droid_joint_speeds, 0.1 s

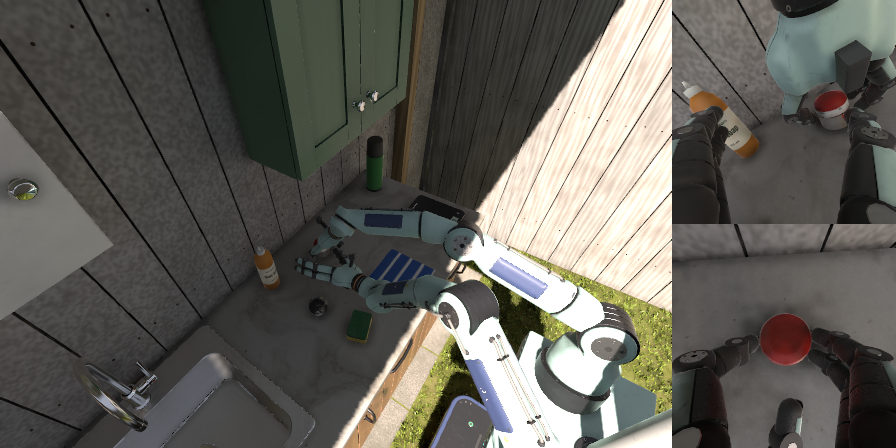R joints -6 70 12 38 -65 62 108, 926 -144 40, 50 -8 -87, -16 -99 0, 66, tips 0 -44 176, 15 44 178, -15 44 178. L joints -43 68 -31 89 41 -53 73, 867 -60 100, 99 -11 -13, -15 -89 -42, 152, tips 0 92 177, 15 -91 178, -15 -91 178. Torso joints 506. Camera 329 456 1030, 46 -53 -72, -80 -60 -7

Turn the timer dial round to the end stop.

[0.01, 0.11, 0.00, -0.15, 0.02, 0.02, -0.08, 0.56, 0.000, 0.048, 0.006, 0.000, -0.036, 0.005, 0.000, -0.036, 0.005, 0.03, 0.12, 0.00, -0.21, 0.04, 0.10, -0.08, 0.00, 0.000, 0.000, 0.000, 0.000, 0.000, 0.000, 0.000, 0.000, 0.000, 0.000]
